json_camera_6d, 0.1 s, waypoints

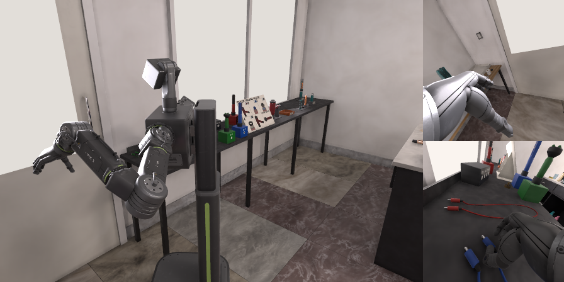R -238 22 2087, -19 72 67, 89 -17 43, 13, tips 14 21 90, 14 58 92, 5 37 63, -8 34 56, -18 33 50. L -525 94 907, -14 78 61, 99 9 11, 81, tips 13 10 103, 18 -89 104, 3 -90 105, -11 -90 102, -24 -88 86. Base. Camera 743, -1 -94 -34
{"right": {"position": [-0.238, 0.022, 2.087], "rotation": [-0.420, -0.676, 0.606, 0.887, -0.165, 0.431], "gripper": 0.013, "thumb": [0.014, 0.021, 0.090], "index": [0.014, 0.058, 0.092], "middle": [0.005, 0.037, 0.063], "ring": [-0.008, 0.034, 0.056], "little": [-0.018, 0.033, 0.050]}, "left": {"position": [-0.525, 0.094, 0.907], "rotation": [-0.029, -0.624, 0.781, 0.989, 0.094, 0.113], "gripper": 0.081, "thumb": [0.013, 0.010, 0.103], "index": [0.018, -0.089, 0.104], "middle": [0.003, -0.090, 0.105], "ring": [-0.011, -0.090, 0.102], "little": [-0.024, -0.088, 0.086]}, "base": [0.000, 0.000, 0.000]}

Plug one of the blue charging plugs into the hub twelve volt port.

{"right": {"position": [-0.239, 0.030, 2.091], "rotation": [-0.419, -0.676, 0.607, 0.888, -0.168, 0.427], "gripper": 0.013, "thumb": [0.014, 0.021, 0.090], "index": [0.014, 0.058, 0.091], "middle": [0.005, 0.037, 0.063], "ring": [-0.008, 0.034, 0.056], "little": [-0.018, 0.032, 0.050]}, "left": {"position": [-0.524, 0.095, 0.906], "rotation": [-0.029, -0.624, 0.781, 0.989, 0.095, 0.113], "gripper": 0.081, "thumb": [0.013, 0.010, 0.103], "index": [0.018, -0.089, 0.104], "middle": [0.003, -0.090, 0.105], "ring": [-0.011, -0.090, 0.102], "little": [-0.024, -0.088, 0.086]}, "base": [0.000, 0.000, 0.000]}
